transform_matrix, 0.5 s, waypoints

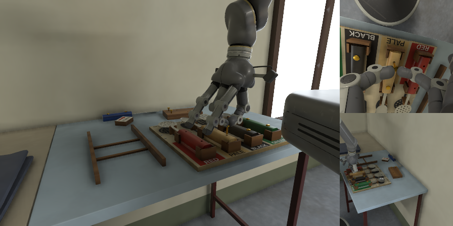R 326 204 79, -9 14 -99, -56 81 16, 4, tips 0 -16 158, 30 110 168, 0 12 161, -30 111 167. Camera -166 371 248, 97 -2 -26, -3 -100 -2
matrix: -0.826 -0.557 -0.086 0.326 -0.564 0.815 0.136 0.204 -0.006 0.161 -0.987 0.079; gripper: 0.004; thumb: 0.000 -0.016 0.158; index: 0.030 0.110 0.168; middle: 0.000 0.012 0.161; ring: -0.030 0.111 0.167

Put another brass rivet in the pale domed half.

matrix: -0.826 -0.558 -0.084 0.326 -0.564 0.815 0.137 0.204 -0.008 0.160 -0.987 0.073; gripper: 0.000; thumb: 0.000 -0.013 0.157; index: 0.030 0.111 0.167; middle: 0.000 0.007 0.158
